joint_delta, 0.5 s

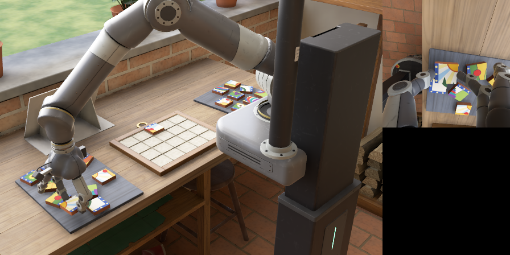R joints -65 49 -10 92 -2 47 31, 380 507 63, 0 0 -100, 99 12 0, 50, tips 0 -38 176, 30 112 167, 0 35 178, -30 111 167. Torso joints 821. Base. Camera -649 971 906, 65 -58 -49, -67 -74 -2

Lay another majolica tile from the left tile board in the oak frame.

R550437433624591450640485t500509498i500489506m500488497r500485508 B500500500
